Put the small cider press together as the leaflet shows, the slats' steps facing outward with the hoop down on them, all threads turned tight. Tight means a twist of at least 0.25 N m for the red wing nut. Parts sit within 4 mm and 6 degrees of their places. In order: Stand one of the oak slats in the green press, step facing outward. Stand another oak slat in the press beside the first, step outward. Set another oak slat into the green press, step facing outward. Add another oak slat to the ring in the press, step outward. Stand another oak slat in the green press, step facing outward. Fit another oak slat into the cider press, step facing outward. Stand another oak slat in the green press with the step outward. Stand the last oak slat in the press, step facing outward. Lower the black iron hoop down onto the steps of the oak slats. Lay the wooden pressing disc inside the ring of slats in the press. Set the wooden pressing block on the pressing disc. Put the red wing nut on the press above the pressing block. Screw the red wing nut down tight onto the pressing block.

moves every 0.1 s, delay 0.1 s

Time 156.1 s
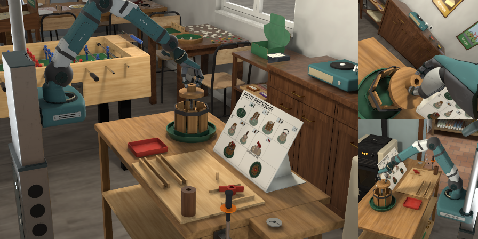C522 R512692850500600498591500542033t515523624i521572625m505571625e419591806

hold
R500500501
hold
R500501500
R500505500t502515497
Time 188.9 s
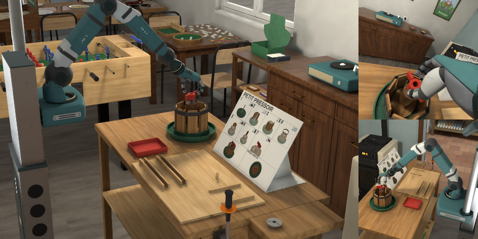C522 R512700853501594534600500498047t515516624i521577625m504578626e423593807

R500491500
hold
R500498500
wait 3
Rt509506501i501508500m500502500
Rt537524495i502525498m500517502
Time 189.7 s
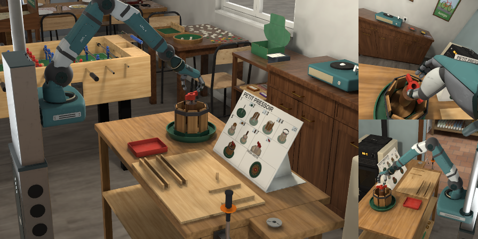C522 R512697853501594534600500498047t515516624i521577625m504578626e421592807

Rt552546481i504547487m500542499
Rt544563463i504552479m501562485
Rt510568454i504539478m501552480
Rt487550464i502518486
Rt489523483i501507493m500511491
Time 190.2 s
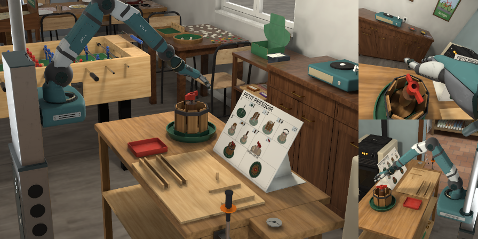C522 R512697853501594534600500498043t574577592i525634607m504637616e421592807

Rt494504498i498501499
Rt498489508i492475517m499475514
Rt490475513i491439526m500422510
Rt478462510i493418518m502401475
Rt467454498i498439506m502425453
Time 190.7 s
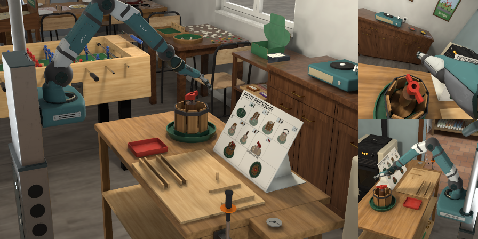C522 R512697853501594534600500498010t556592584i519615620m504619623e421592807

Ri500468498m502469456
Rt484479494i501490498
Ri500496499m500499494
Rt496496498i501494498
R500500498498497498500
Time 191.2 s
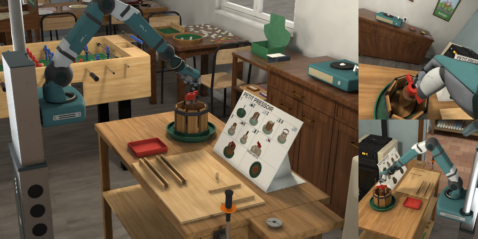C522 R512697853501594534600500498000t524547582i517553626m506544575e421592807

R500500496496494496500i500496499
R501501493494492493500i500496499
R502501492493491492500i500498499
R502502491492490491500i500499500
R501502491491489490500
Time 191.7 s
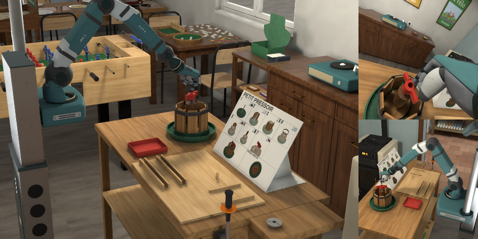C522 R513698851506596527599492509000t521544581i517547624m506544574e421591806

R501501491491489490500
R501502491490490491500
R501504491490490491500
R501508491491491491500
R500513494494494493500
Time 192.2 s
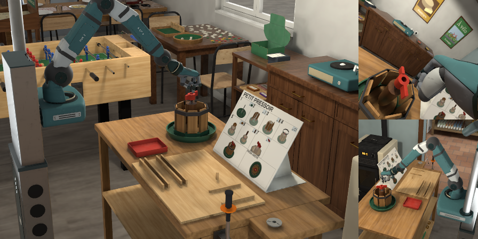C522 R514699846519597512593478530000t521544581i517546624m506544574e421591805

R500518497497497496500
R493514499499498499500
R484506500
R475500510500496500500
R472500522500494500500
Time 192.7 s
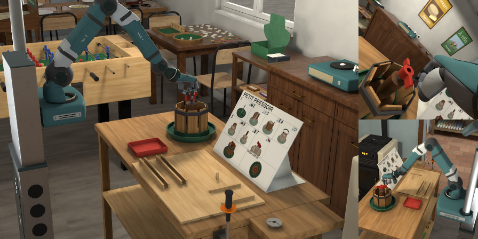C522 R511705844525597508589474537000t521544581i517546624m506544574e423593805

R484501534500493500500i500501500
R500501540500493500500
R519501533
R533501520500500501500
R537501501501504501500i499503501
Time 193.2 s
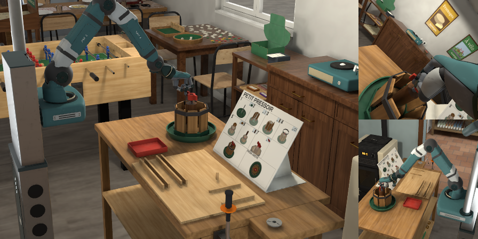C522 R509705860524597510585474547000t521544580i518544623m506544574e424596812

R534500482501506500500i499506502
R518500467500507499500i499504501
R500500460500506499500i499504501
R481500466i499504501
R467500479
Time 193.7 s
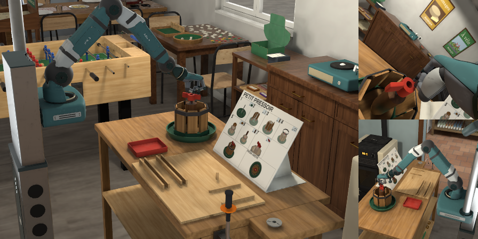C522 R519706849524597508589474538000t521544581i517547624m506544574e427597808

R463501499500497500500i499505501
R466501518500494500500
R481502532499493501500
R499501539500493501500
R518501534
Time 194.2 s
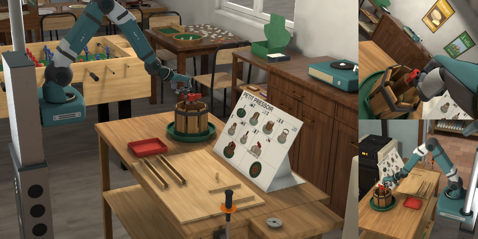C522 R504706851524597509586474543000t521544581i517548625m506544574e421592808

R532501522
R537501502500503500500
R535500483500506500500
R520500468500507499500i499506502
R501500461500506499500i499506502
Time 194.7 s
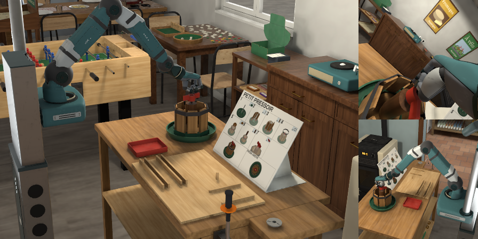C522 R519707858523597509587475543000t521544580i517547624m506544574e428599811

R482500466500504499500
R468501477i500501500
R463501497500498500500i500501500
R465501516500494501500i501496499
R480501532499493501500i501493498
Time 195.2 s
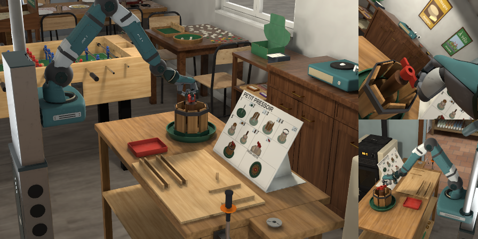C522 R509707845525596508589474538000t521544581i516555626m506544574e423593806

R497501540500493500500i501494498
R517501535500496500500i501495498
R532501523
R537501503500503500500i500502501
R535501484500506500500i499503501
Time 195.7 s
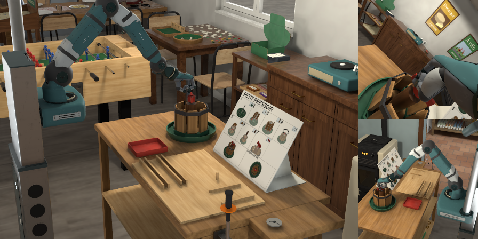C522 R511707860524597510585475546000t521544581i518545623m506544574e425597812

R520500469500507500500
R503500461500507499500
R483500465
R469501476i500501501
R463501496500498500500i500499500
